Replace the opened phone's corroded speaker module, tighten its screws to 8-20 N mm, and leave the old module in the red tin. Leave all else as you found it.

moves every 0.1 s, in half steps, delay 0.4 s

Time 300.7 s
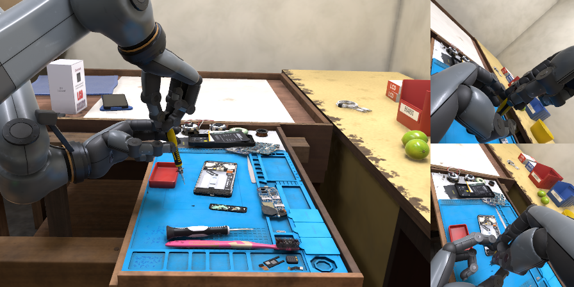C521 R484547403491599510573500568000t517539624i524559627m506540620r486543557e429528306 L485554404600500495495507400031t517478623i526430624m506430624r487460567e395503431

Lm500498500r500500501
Lt500499500i500502500m500501500
Lt500495500i499506500m500505500
hold
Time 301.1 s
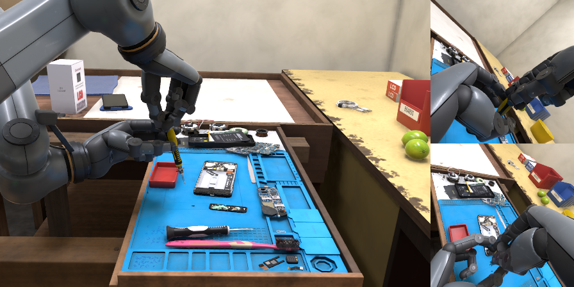C521 R484547403491599510573500568000t517538624i524559627m506540620r486543557e429528306 L485554404600500495495507400027t517475623i525431625m506431625r487459566e395503431

Lt500495500i499506500m500505500
Lt500496500i499507500m500506500
Lt500496500i500504500
L500500500t500496500i500501499m500506500
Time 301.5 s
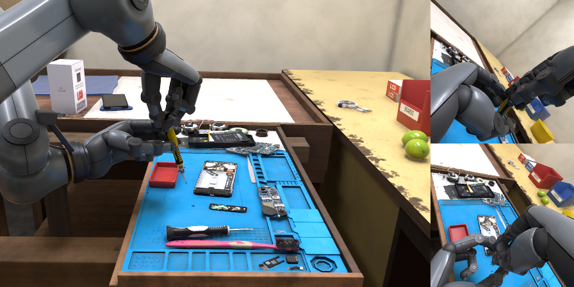C521 R484547403491599510573500568000t517538624i524558627m506540619r486543557e429528306 L485554404600500495495507400024t517474624i525434625m506433625r487460567e395503431

Lt500496500m500506500
Lt500495500m500501499
Lt500496499i500504499m500503498r500500499
Rt503528488i498471487m500499500 Lt501491497i499508499m500505497r500500497
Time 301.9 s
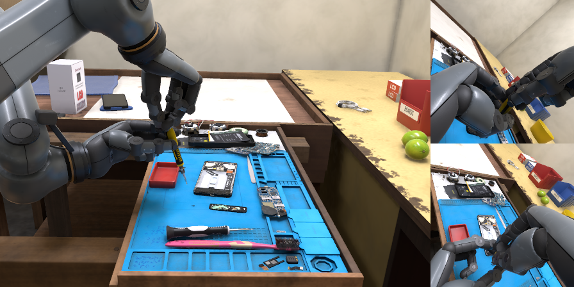C521 R484547402491599510573500568000t517538624i524558627m506540619r486543557e429528306 L485554404600500495495507400013t517469624i525438626m506439625r487460567e395503431

Lt501486495i499510498m500509496
Lt501486495r500500497
Lt501485495i499510497m500509496r500500497
Lt501490497i499507498m500507498r500500497
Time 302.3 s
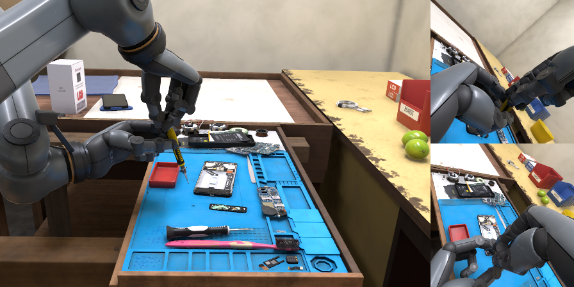C521 R484547402491599510573500568000t517538624i524558627m506539619r486543557e429528306 L485554404600500495495507400011t517466624i525438625m506440625r487459566e395503431

Lr500500497
Lr500500497
Lm500506497
Lr500499497
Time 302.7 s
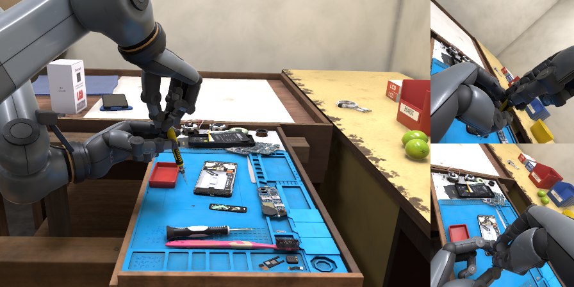C521 R484547402491599510573500568000t517538624i524557627m506539619r486543557e429528306 L485554404600500495495507400009t517466623i525440625m506441625r487459562e395503431

hold
hold
Lr500499499
hold
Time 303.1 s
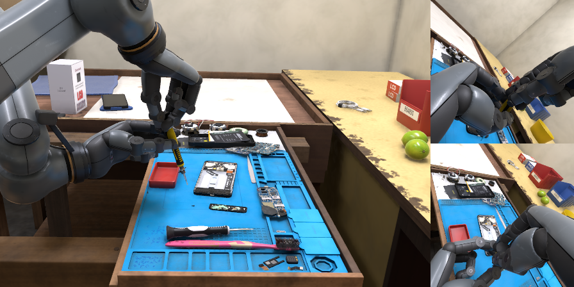C521 R484547402491599510573500568000t517538624i524557627m506539619r486543557e429528306 L485554404600500495495507400009t517467624i525440625m506441625r487459559e395503431

Rt502523491i498476491
Rt500509497i499491497
Rt500499500i500501500m500501500
Rt500499500m500502500
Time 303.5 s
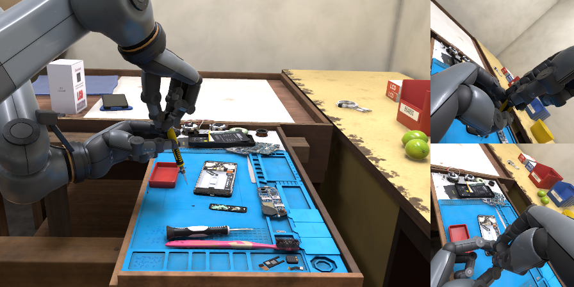C521 R484547402491599510573500568000t517538624i524557627m506539619r486543557e429528306 L485554404600500495495507400009t517467624i525440625m506441625r487458557e395503431

Rt500498500i500501500m500503500 Lt501488496
Rt499498500i500502500m500504501 Lt501487496i499508497m500507497
Rt499495500i501508500m500509502r500500501 Lt501485495i499509497m500508497
Rt499490500i501509498m500518504r500499505 Li499510497
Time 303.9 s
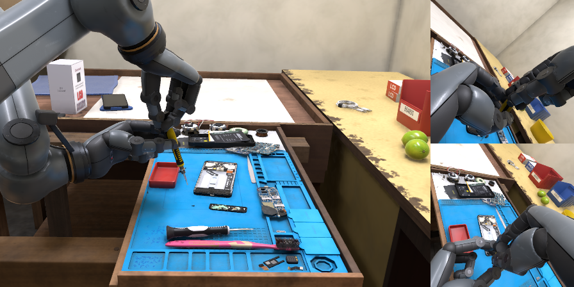C521 R484547402491599510573500568000t518536624i525559627m506539619r486543557e429528306 L485554404600500495495507400009t517466624i525440625m506441625r486458557e395503431

Rt499486500i502516498m500533506 Lt501485495
Ri501512496m500531503r500499505 Lm500508496
Rt499495500i500504499m500529502r500499505 Lt501487496i499508497m500507497
Ri500498500m500508501 Lt501489496i499507497m500506497
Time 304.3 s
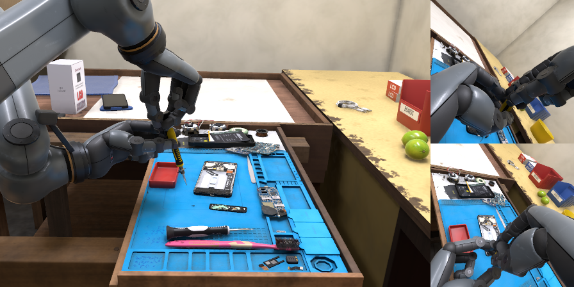C521 R484547402491599511573499568003t518534624i525563627m506544619r486543557e429528306 L485554404600500495495507400009t517466623i525440625m506442625r486458557e395503431

Ri500496501m500496501r500499504 Lt501489497i500506498
Rm500490501r500499502 Lm500505498
hold
hold
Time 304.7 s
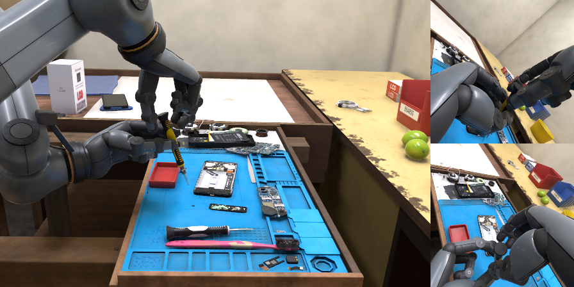C521 R484547403491599510573500568038t517522624i526574624m506580623r487541564e429528306 L485554404600500495495507400009t517466623i525441625m506442625r486458557e395503431

hold
hold
R500500500e504476486
Re508454478
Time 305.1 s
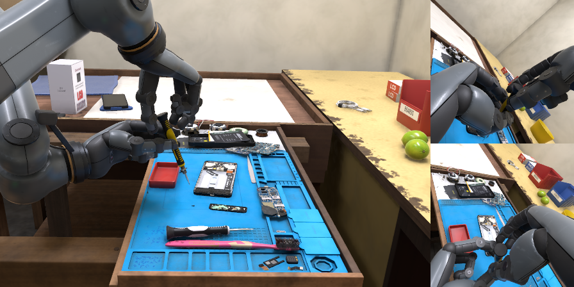C521 R484547403491599510573500568032t516523624i526571624m506571624r487540567e429528306 L485554404600500495495507400009t517467624i525441625m506442625r486458557e395503431

Re507446477
Re505446481
R500498500499508498500 L500498500502500506500
R501498502498522497500e503486500 L500498500503500513500e501474494
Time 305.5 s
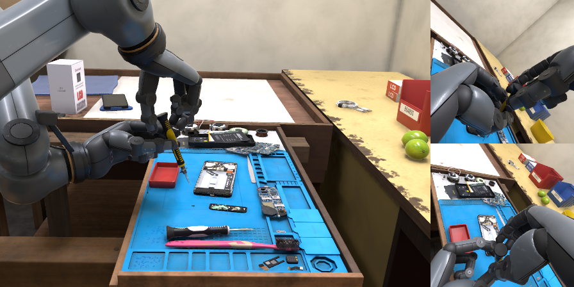C521 R484547403491599510573500568032t516523624i526571624m506571624r487540567e430523304 L485554404600500495495507400009t517467624i525441625m506442625r486458557e395503431

R501500502495532497500e504494505 L500498500504500518500e501462489
R501498502493536495500 L499496498505500519500e500464490
R501498502493536495500 L500496500505500519500e498466494
R502498503493534495500 L501496502504500518500
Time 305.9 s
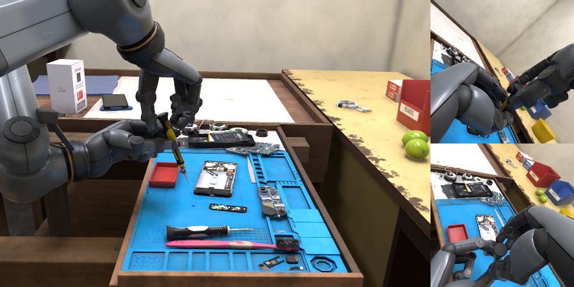C521 R484547403493599510578499563032t516523624i526571624m506571624r487540567e430516302 L485554404600505495495508400009t517467624i525441625m506442625r486458557e395501431

R502500503493534495500 L500496500505500519500
R504498502493534495500 L500496500505500519500
R503498500493534495500 L500496500504500518500
R503500500493534495500e512492531 L500498500503500513500
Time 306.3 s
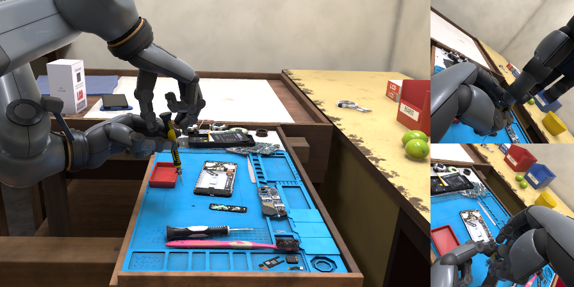C521 R485547403498600506591499540032t516523624i526571624m506571624r487540567e432516305 L485554404598518495493510401009t517467624i525441625m506442625r486458557e395494429

R501502502496524498500
R501500502497512500500
R500500500
hold
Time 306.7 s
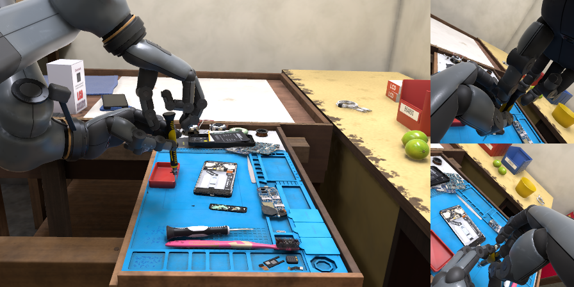C521 R486547403503600502599497516032t516523624i526571624m506571624r487540567e434516311 L485553404595531496492512401009t517467624i525441625m506442625r486458557e395490431

hold
hold
R499500498t500502499
Rt500506499i500496500m500495500
R499500498
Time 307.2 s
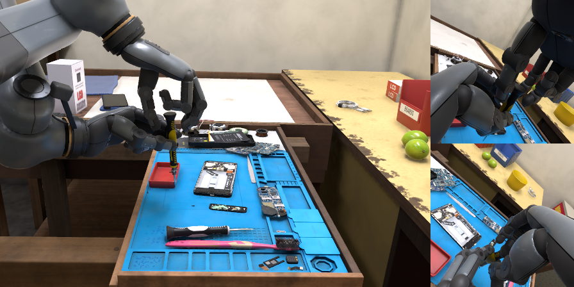C521 R486547403503600500599497511032t516523624i526571624m506571624r487540567e435515313 L485553404595531496492512401009t517467624i525441625m506442625r486458557e395490431

Rt500504500i500496500m500495500
Rt500503500i500496500m500495500
Ri500496500m500495500
Rt500503500i500496500m500495500
Rt500503500i500495500m500495500
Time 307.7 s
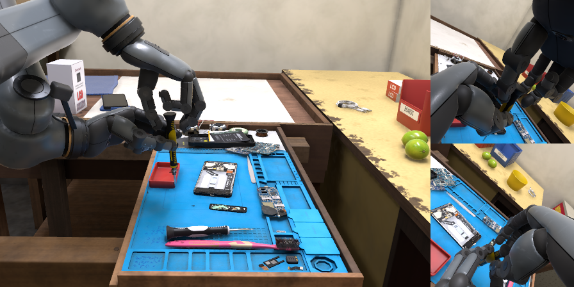C521 R486547402503600500599497511023t517527623i525568624m506567624r487540567e435515313 L485553404595531496492512401009t517467624i525441625m506442625r486458557e395490431

Rt500503500i500495500m500495500
Rt500503500i500495500m500495500
R500500500t500504500i500495500m500495500
Ri500495500m500495500
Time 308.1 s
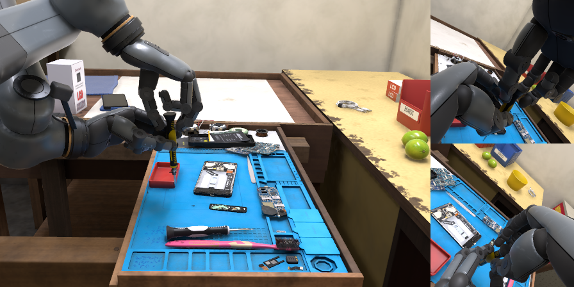C521 R486547402503600500599497511015t517530623i525563625m506561625r487540567e435515313 L485553404595531496492512401009t517467624i525441625m506442625r486458557e395490431

Rt501500500i500499500m500499500
Rt502516495i499493497m500493496r500500498
Rt504530487i499486494m500487492r500500497
Rt505538480i498481491m500483489
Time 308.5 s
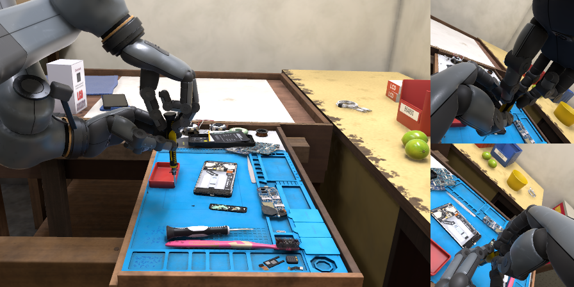C521 R486547402503600500599497511007t517533624i524558625m506555625r487540567e435515313 L485553404595531496492512401009t517467624i525441625m506442625r486458557e395490431

Rr500500497
Rt505536481i498479490m500481489r500500497
hold
Rr500500497
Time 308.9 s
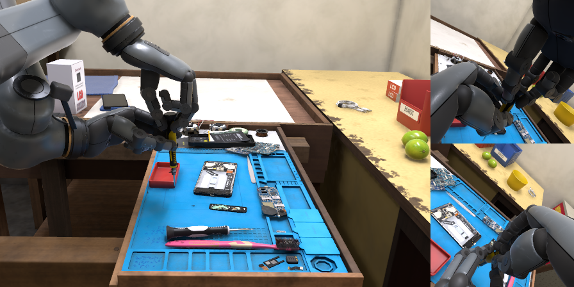C521 R486547402503600500599497511003t517536623i524557625m506554624r487540564e435515313 L485553404595531496492512401009t517467624i525441625m506442625r486458557e395490431

hold
Lt500489496i500505498
Rt504529487i499483493m500484491r500501497 Lt500495498i500503499m500502499
Rt504523490i499486494m500487493 Lt501500500i500499500m500500501
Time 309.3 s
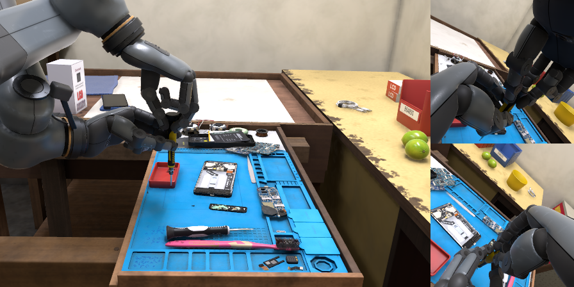C521 R486547402503600500599497511002t516537622i524557625m506554625r487540560e435515313 L485553404595531496492512401009t517467624i525441625m506442625r486458557e395490431

Rt503520492i499488495m500489494 Lt500501500m500499500
Rt502515495i499490496m500491495r500501499 Lt500501500i500498500m500498500
Rt501512496i499491497m500492496 Lt500502500i500498500m500498499
Rt501511496r500502499 Lt500503500i500497500m500497500
Rt501511496i499492497m500493496 Lt500508500i501491500m500490500r500501504
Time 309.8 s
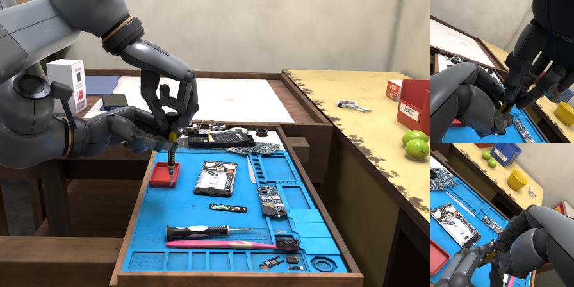C521 R486547402503600500599497511003t517537623i524557625m506554625r487541557e435515313 L485553404595531496492512401012t517468624i525439625m506441625r486458557e395490431

Rt501511497m500494497 Lt500513500i501487500m500486500r500502506
Rt501511497 Li501488500m500487500r500502507
Ri499493498 Lr500501505
Rt502511497i500494498 Lm500497500r500500504
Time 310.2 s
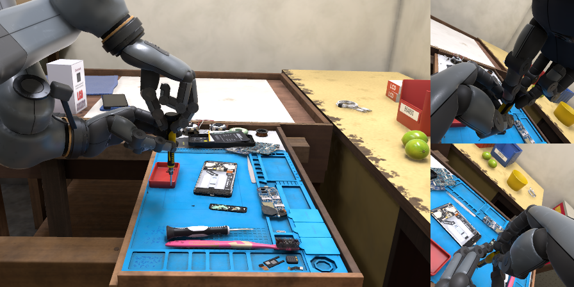C521 R486547403503600500599497511004t517535623i524557625m506554624r486543556e435515313 L485553404595531496492512401019t517472624i525436625m506437625r487458557e395490431

hold
hold
Rt501510497 Lr500500501
L488500502499500496500
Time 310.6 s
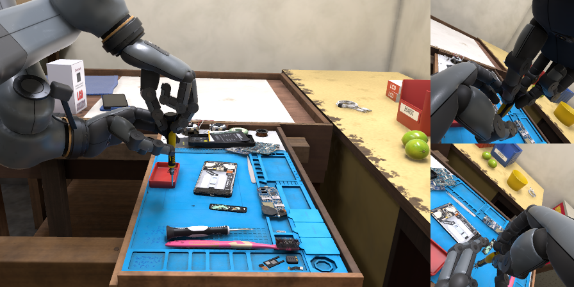C521 R486547402503600500599497511004t516535623i524557625m506554624r486543556e435515313 L485553404595531496492512401042t517483624i526424625m506424625r487460565e395490431

Rm500495498 L471504502496500488500
L457506504494500482500
L449506507493500478500
L448500518494500479500
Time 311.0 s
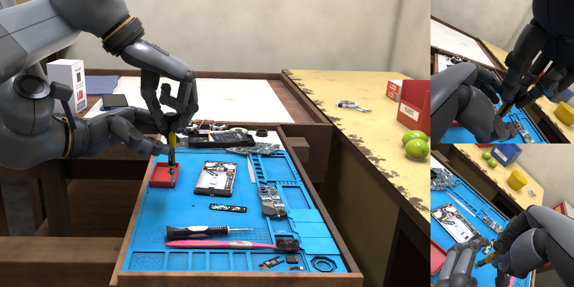C521 R486547402503600500599497511004t517535623i524557625m506554624r486543556e435515313 L484553404595530496492512401043t517483624i526424625m506424625r487460567e395490431

L448494531496498485500
L446486548496498488500
L443480560497500490500
L439476568498500491500
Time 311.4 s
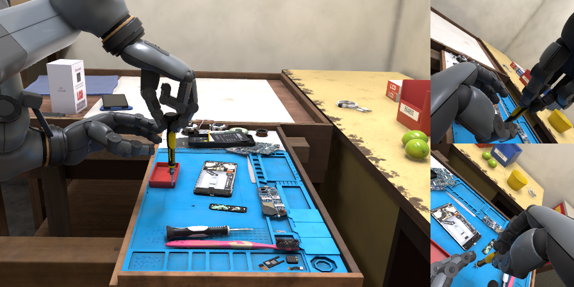C521 R486547402503600500599497511004t517535623i524557625m506554625r486543556e435515313 L474554406599516494493508401043t517483624i526424625m506424625r487460567e394490433

L439474571498498491500e484442518
L441476570498498491500e483436491
L446476563499498493500e482440481
L454480554499498496500e484456487
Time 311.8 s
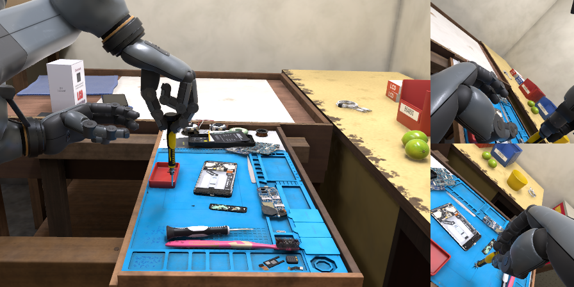C521 R486547402503600500599497511004t517535623i524557625m506554625r486543556e435515313 L462550418600508494494506400043t517483624i526424625m506424625r487460567e393482441

L464484544499498496500
L477492529
L492496512499498498500
hold
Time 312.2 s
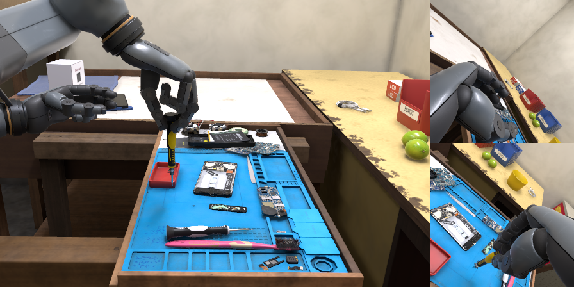C521 R486547402503600500599497511004t517535623i524557625m506554625r486543556e435515313 L450545431600503494494506400043t517483624i526424625m506424625r487460567e389470439

L502500499500500500500
hold
hold
R516502500498470501500
